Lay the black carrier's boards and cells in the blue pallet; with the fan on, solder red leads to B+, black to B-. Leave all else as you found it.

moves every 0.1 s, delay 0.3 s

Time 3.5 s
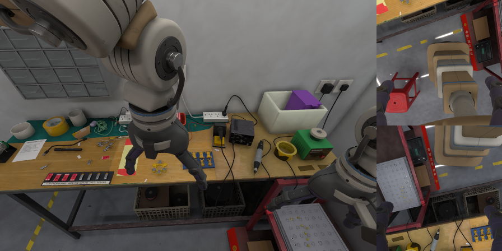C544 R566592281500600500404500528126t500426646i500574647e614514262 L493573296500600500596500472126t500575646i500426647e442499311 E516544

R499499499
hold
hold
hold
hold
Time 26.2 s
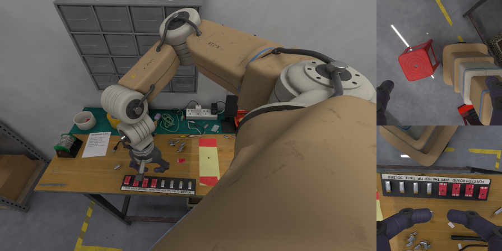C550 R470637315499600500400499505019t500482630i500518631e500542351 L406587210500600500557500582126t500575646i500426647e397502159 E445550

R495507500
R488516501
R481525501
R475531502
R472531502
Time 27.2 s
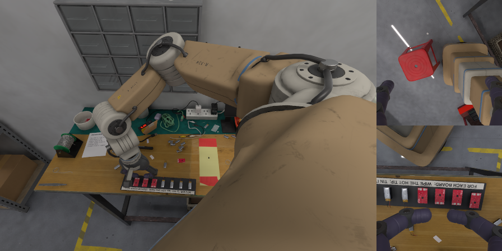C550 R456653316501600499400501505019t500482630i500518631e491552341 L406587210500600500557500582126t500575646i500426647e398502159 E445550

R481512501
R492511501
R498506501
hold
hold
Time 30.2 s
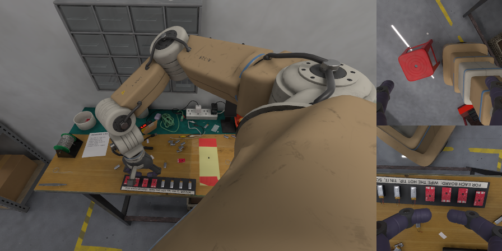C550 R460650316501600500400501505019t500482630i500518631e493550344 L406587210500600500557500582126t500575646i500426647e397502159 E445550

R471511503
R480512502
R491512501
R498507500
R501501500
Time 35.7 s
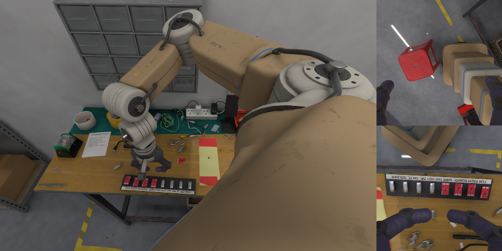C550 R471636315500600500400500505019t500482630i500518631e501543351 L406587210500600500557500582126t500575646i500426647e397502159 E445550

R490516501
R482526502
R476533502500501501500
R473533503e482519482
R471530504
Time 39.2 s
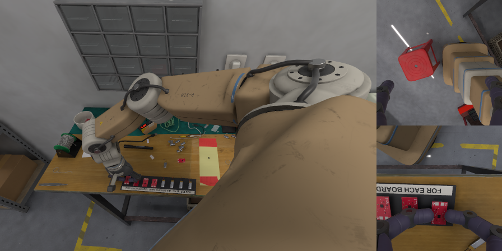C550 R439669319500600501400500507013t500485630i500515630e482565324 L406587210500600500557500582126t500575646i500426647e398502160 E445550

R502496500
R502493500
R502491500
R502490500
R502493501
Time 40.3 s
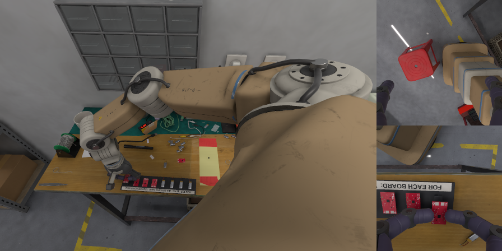C550 R440666319500600501400500507013t500485629i500515630e482562327 L406587210500600500557500582126t500575646i500426647e398502159 E445550

R536480500e520484530
R544485500e526489530
R550491500e530495528
R553495500e532499525
R555498500500499500500e534500523
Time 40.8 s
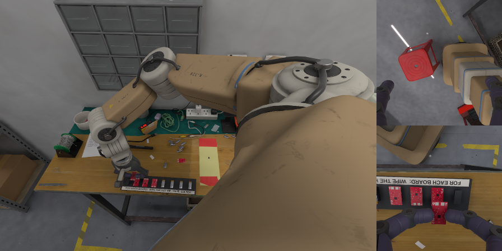C550 R453657319499600501400499507013t500485629i500515630e493555342 L406587210500600500557500582126t500575646i500426647e398502159 E445550

R555500501e534500520
R555500500499499499500
R554499500499499499500
R553499500500499500500
R555499500
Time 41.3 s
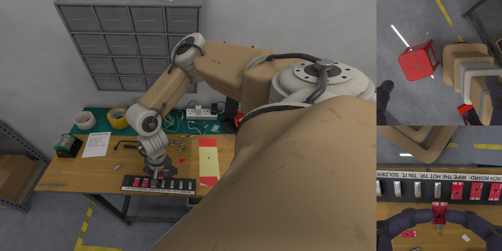C550 R478656319499600501400498506013t500485629i500515630e507555352 L406587210500600500557500582126t500575646i500426647e397502159 E445550

R555499500500499499500
R554499500
R554499501500499500500
R554499500500498500500e570497496
R554500499e572493488
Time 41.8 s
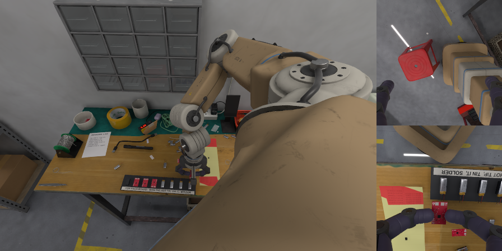C550 R507656319499600501400499505013t500485629i500515630e531556359 L406587210500600500557500582126t500575646i500426647e397502159 E445550

R555500500500499500500
R553499501
R554498500
R553498500500499501500
R554499501
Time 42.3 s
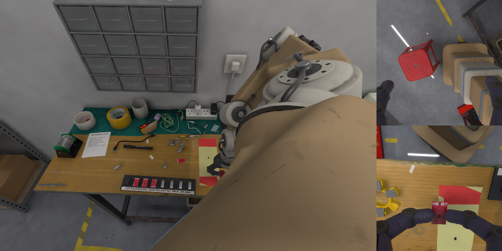C550 R536656320500600500400500503013t500485629i500515630e566553355 L406587210500600500557500582126t500575646i500426647e397502159 E445550

R554499502501498501500e515478490 Le500500500
R551500504e505485495
R548501508e502490498
R544502512e499494500
R541504515e497499502
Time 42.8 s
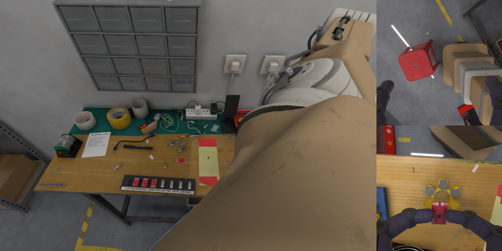C550 R565656321499600501400499501013t500485629i500515630e585538346 L405587211500600500557500582126t500575646i500426647e396502160 E445550

R538506517
R534507517
R523509512
R511510505
R504507501
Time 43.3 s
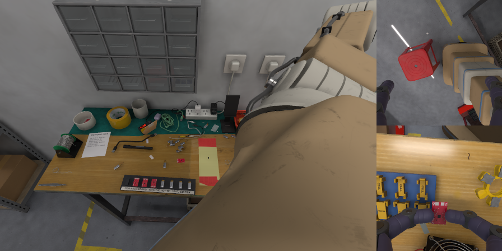C550 R589659328499600501400499501013t500485629i500515630e584536346 L405587211500600500557500582126t500575646i500426647e396502160 E445550

hold
hold
hold
hold
hold
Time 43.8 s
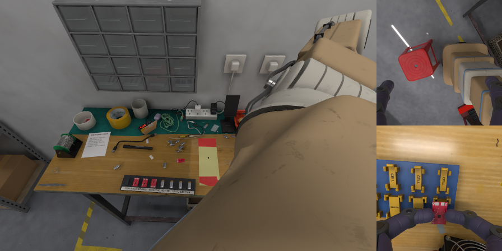C550 R595663332499600501400499501013t500485629i500515630e584541347 L405587211500600500557500582126t500575646i500426647e396502160 E445550

hold
R499499498
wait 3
R500502501
R499505503500501500500
R499507503
R499507502
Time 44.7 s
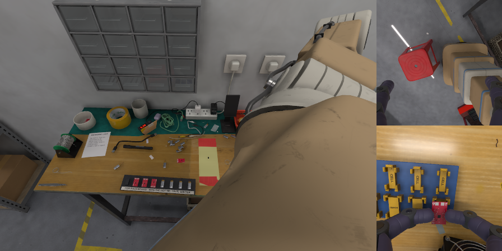C550 R595663331499600501400499501013t500485629i500515630e584541347 L405587211500600500557500582126t500575646i500426647e396502160 E445550

R499506501
R499504500
hold
hold
hold
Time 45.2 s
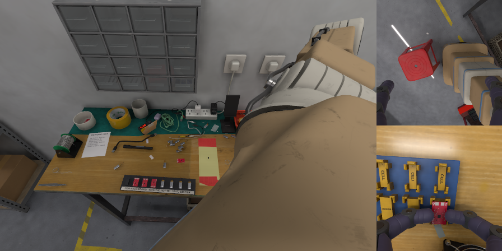C550 R594667333499600501400499502013t500485629i500515630e583544347 L405587211500600500557500582126t500575646i500426647e396502160 E445550

R501499499t500501499i500499499
Rt500499500i500499500
Rt500498500i500502500
Rt500497500i500503500
hold
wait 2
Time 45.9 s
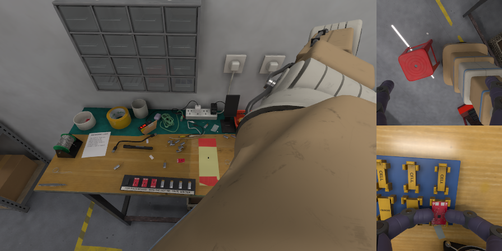C550 R594668333499600501400499502014t500484629i500515630e583545347 L405587211500600500557500582126t500575646i500426647e396502160 E445550

Rt500499501
R500493499
R499485498
R495480495
R490479490
R480483483
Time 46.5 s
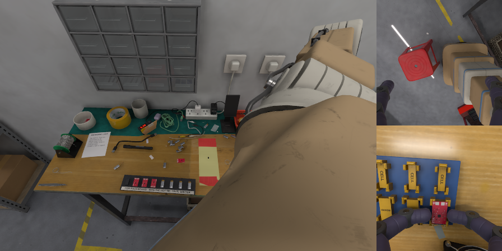C550 R594667333499600501400499502020t500481630i500518630e583544347 L405587211500600500557500582126t500575646i500426647e396502160 E445550

R469487475
R461490473500501500500
R455493477
R451496484
R450498491499501500500
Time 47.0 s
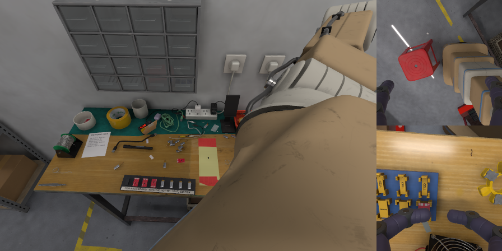C550 R586658326499600501400499502020t500481630i500518630e584536347 L405587211500600500557500582126t500575646i500426647e396502160 E445550

R449499494
R449499495500501500500
R448499495500501500500
R447498496499501500500
R448499496
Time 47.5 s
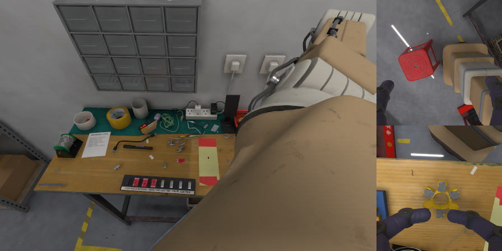C550 R559656319499600500400499503020t500481630i500518630e582541348 L405587211500600500557500582126t500575646i500426647e397502160 E445550

R449499496500501499500
R449499497500502499500
R449499497
R449500496501501498500e435522504
R449501495501501499500e433510501
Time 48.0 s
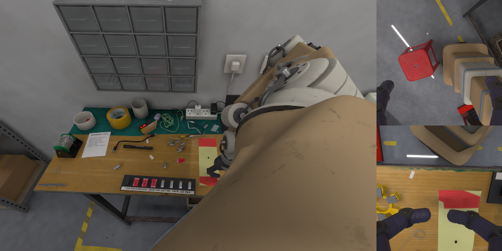C550 R530656317499600500400499505020t500481630i500518630e565559354 L405587211500600500557500582126t500575646i500426647e397502160 E445550

R452502496500501499500e439499499
R455504497500501499500e449499495
R459507497e460503491
R461509497
R470511497
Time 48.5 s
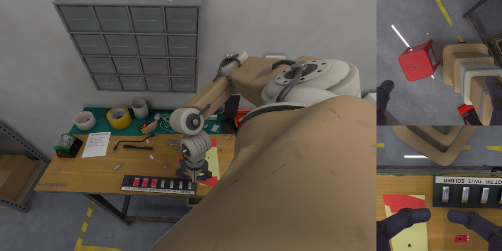C550 R503657316500600500400500507020t500481630i500518630e533568355 L406587211500600500557500582126t500575646i500426647e397502160 E445550

R483513498
R494511499
hold
hold
hold
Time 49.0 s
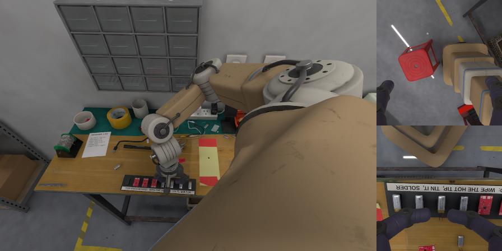C550 R485663315501600500400501508020t500481630i500518630e518571350 L406587210500600500557500582126t500575646i500426647e397502160 E445550

hold
hold
R501503500t500502499i500498499
R501507500500499501500t500503498i500496498
R501509499500498501500t500501499i500499499
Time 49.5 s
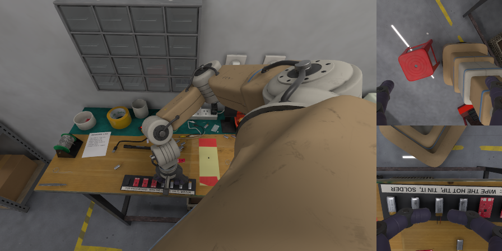C550 R485664315500600500400500508020t500481630i500518630e517572350 L406587210500600500557500582126t500575646i500426647e397502160 E445550

R501508500t500502499i500497499
R500504500
hold
Rt500501501i500500501
Ri500499500
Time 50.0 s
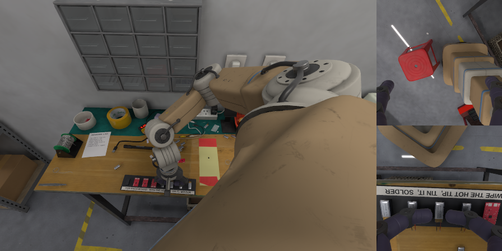C550 R484668315500600500400500506015t500484629i500515629e518574349 L406587210500600500557500582126t500575646i500426647e397502160 E445550

Rt500503501i500497501
Rt500504501i500496501
Rt500504500
Rt500504500i500496501
Rt500499500i500499500
Rt500501499i500497498
Rt500501498i500496497
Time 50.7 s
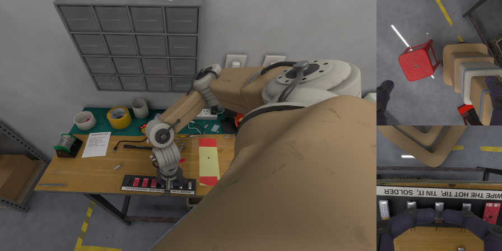C550 R484669315499600500400499506006t500488630i500511630e518574349 L406587210500600500557500582126t500575646i500426647e397502160 E445550

Rt500503499i500496498
hold
hold
hold
R501496499
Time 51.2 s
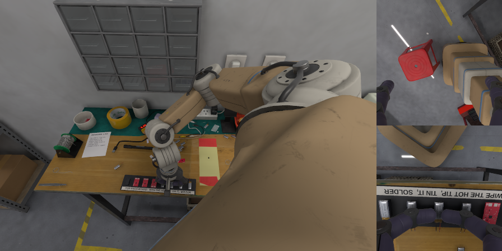C550 R484669315499600500400499506006t500488630i500510630e518574349 L406587210500600500557500582126t500575646i500426647e397502160 E445550

R501493499
R501491500
R500491500
R500494500
hold
hold
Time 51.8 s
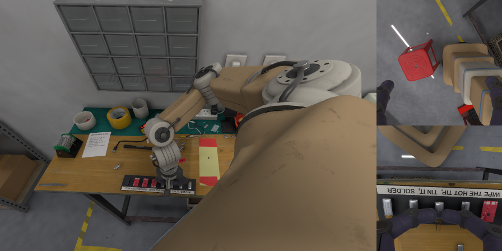C550 R485666315499600500400499506005t500488630i500511630e518573350 L406587210500600500557500582126t500575646i500426647e397502160 E445550

R509491499
R519484499
R528481500
R535482501e518485512
R543486502e524483513
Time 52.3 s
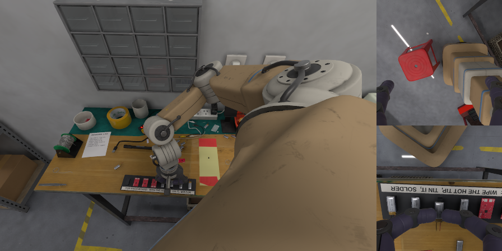C550 R486664315499600500400499506005t500488630i500511630e519572350 L406587210500600500557500582126t500575646i500426647e397502160 E445550

R548492502500499499500e534489510
R552496502
R554499503
R555499503
R552499503
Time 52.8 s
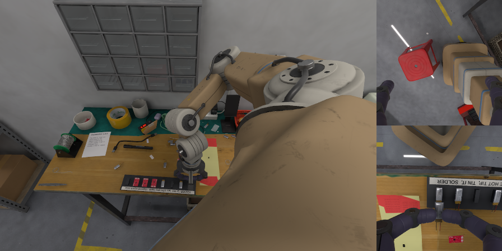C550 R505656315499600500400499506005t500488630i500511630e533565357 L406587210500600500557500582126t500575646i500426647e397502159 E445550

R553499503
R552499503499499500500
R553499503
R552499503
R552498504
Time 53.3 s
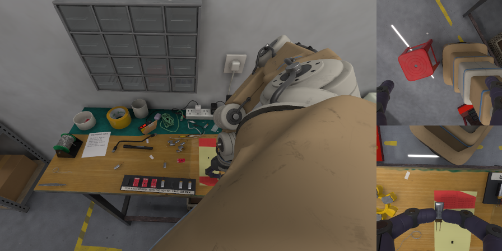C550 R534656317500600500400500505005t500488630i500511630e565557355 L406587210500600500557500582126t500575646i500426647e397502159 E445550

R551499504501499501500
R551500504
R550501503
R546504502
R544506502
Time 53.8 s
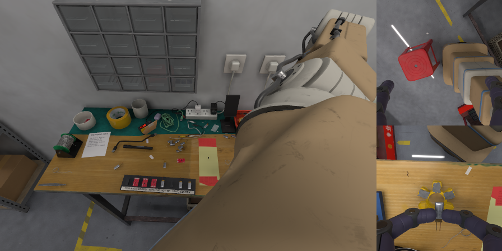C550 R562656319501600499400501504005t500488630i500511630e583540348 L405587211500600500557500582126t500575646i500426647e397502160 E445550

R540508502
R536510501
R525512500
R512512499
R505507499
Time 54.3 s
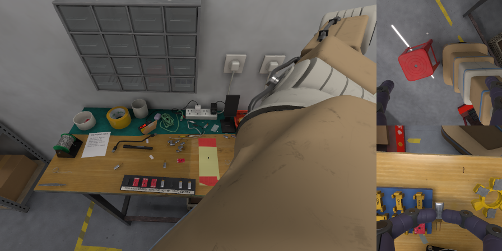C550 R589660321500600500400500504005t500488630i500511630e584541347 L405587211500600500557500582126t500575646i500426647e396502160 E445550

hold
hold
R499502499
R498504499
R499504499
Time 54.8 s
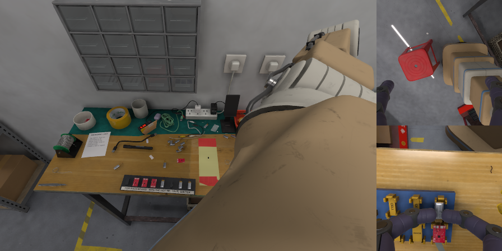C550 R594664321500600500400500504005t500488630i500511630e583546347 L405587211500600500557500582126t500575646i500426647e396502160 E445550

R500503499
R500502499
hold
hold
Rt500502499i500497499
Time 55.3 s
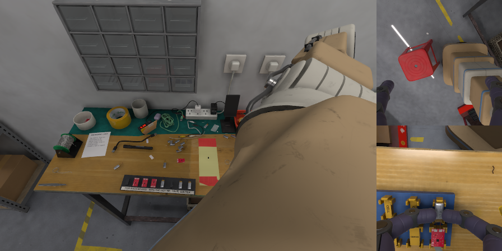C550 R594666322500600500400500504005t500489630i500511631e582548347 L405587211500600500557500582126t500575646i500426647e397502160 E445550

Rt500501500i500499500
Rt500499500i500501500
Rt500496500i500503500
Rt500494500i500506500
Rt500494500i500506500
hold
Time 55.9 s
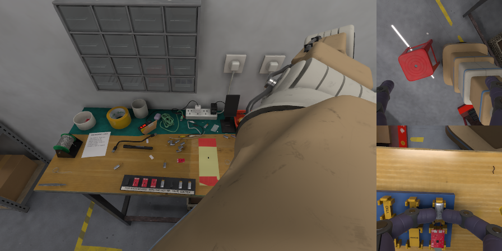C550 R594667322500600500400500504006t500489630i500511631e582548347 L405587211500600500557500582126t500575646i500426647e397502160 E445550

hold
hold
hold
hold
hold
R500497498
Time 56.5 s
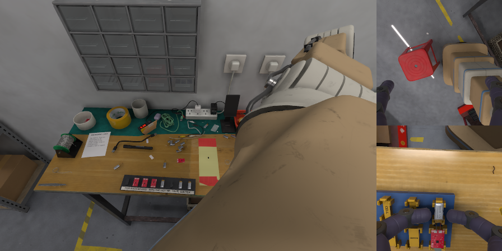C550 R594667322500600500400500504019t500481630i500517631e582548347 L405587211500600500557500582126t500575646i500426647e396502160 E445550

R500489498
R498480499
R488478498
R476482497
R462486497e499484501 Le500500500
R450489496e498491502
R446494495
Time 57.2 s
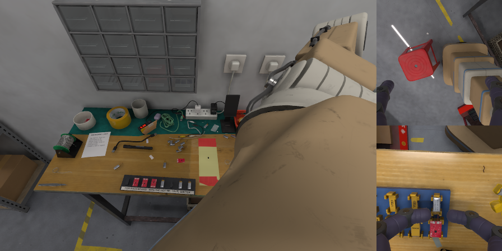C550 R591660321500600500400500504019t500481630i500517631e584541347 L405587211500600500557500582126t500575646i500426647e396502160 E445550

R444497497
R445499496500501500500
R444499496
R444499497
R446499497
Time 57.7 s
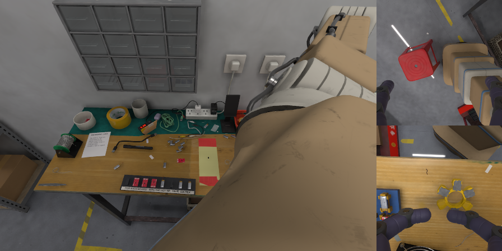C550 R566656320500600500400500504019t500481630i500517631e583538348 L405587211500600500557500582126t500575646i500426647e397502160 E445550

R447499497
R445499498500501499500
R446499498e438534510
R446499498500501499500e434524507
R447499497e435513504
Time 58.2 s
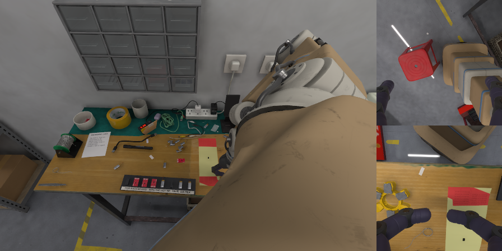C550 R535656319499600500400499505019t500481630i500517631e569556353 L405587211500600500557500582126t500575646i500426647e397502160 E445550

R445499497e433504501
R445499497e435495498
R446499497500501500500e442493493
R444499497e446491490
R446501497e452493486
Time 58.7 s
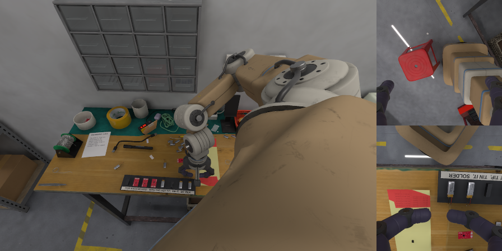C550 R505656318500600500400500506019t500481630i500517631e536567356 L406587211500600500557500582126t500575646i500426647e397501160 E445550

R450503498
R454506498
R457509498
R461511498
R474513499
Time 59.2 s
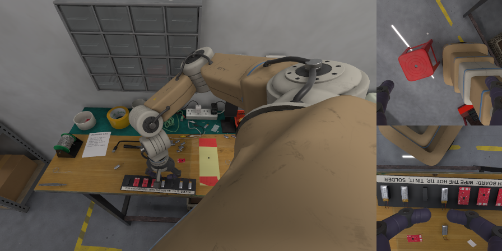C550 R475657317500600500400500507019t500481630i500517631e509564350 L406587210500600500557500582126t500575646i500426647e398502160 E445550

R488514500
R497509500
hold
hold
hold
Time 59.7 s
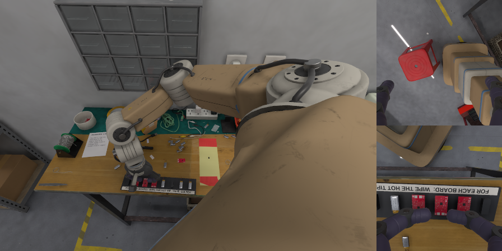C550 R458664316501600499400501507019t500481630i500517631e498567341 L406587210500600500557500582126t500575646i500426647e398502160 E445550

hold
hold
R502499501
hold
hold
hold
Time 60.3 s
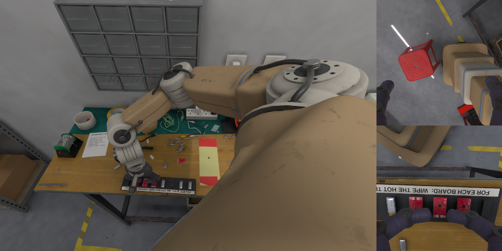C550 R458665316500600500400500507019t500481630i500517631e497568341 L406587210500600500557500582126t500575646i500426647e398502160 E445550

R501503500501501500500
R500507500
R500508500
R500507500
R500504500
hold
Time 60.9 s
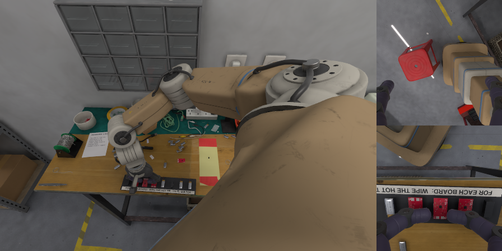C550 R458667317500600500400500508019t500481630i500517631e497569340 L406587210500600500557500582126t500575646i500426647e398502159 E445550

hold
hold
Rt500504500i500498500
Rt500506500i500495500
Rt500506500
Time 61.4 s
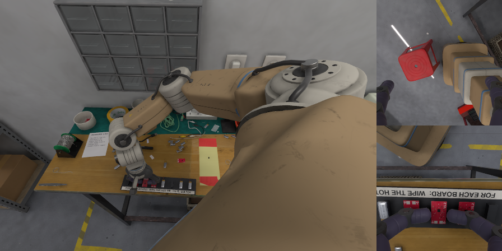C550 R458669317500600501400500508019t500481630i500517631e497570339 L406587210500600500557500582126t500575646i500426647e398502159 E445550

Rt500504500i500495500
Rt500500498i500497498
Rt500501498i500495497
hold
Rt500503499i500495498
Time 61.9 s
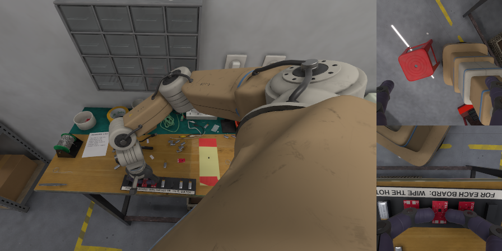C550 R458669317500600501400500508013t500486631i500515632e497570339 L406587210500600500557500582126t500575646i500426647e398502160 E445550

hold
hold
hold
R501497500
R501494500
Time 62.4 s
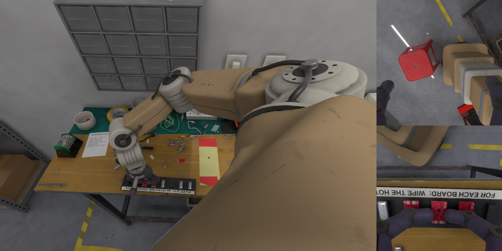C550 R458669317500600501400500508013t500485630i500514631e497570339 L406587210500600500557500582126t500575646i500426647e398502160 E445550

R501491500
R502490500
R502493500
R501496500
hold
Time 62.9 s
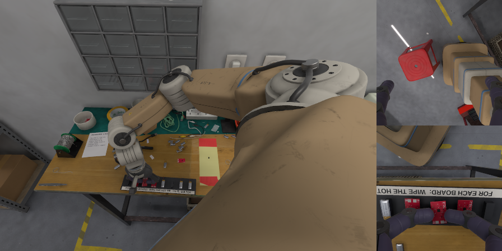C550 R458667317500600501400500507013t500485631i500514631e497569339 L406587210500600500557500582126t500575646i500426647e398502159 E445550

hold
R507493499
R513487499500499500500
R520483499500497500500e511490514
R527483500500494500500e514488516
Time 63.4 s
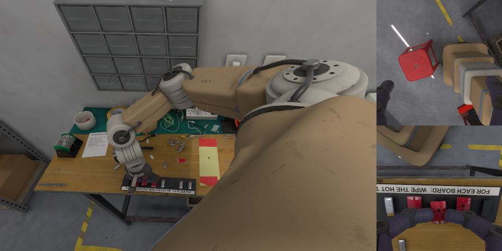C550 R458665317500600501400500508013t500485631i500514631e497568340 L406587210500600500557500582126t500575646i500426647e398502159 E445550

R532485500500488500500
R537488501499482499500
R540493501499477499500
R543496501500472499500
R544498501500468500500
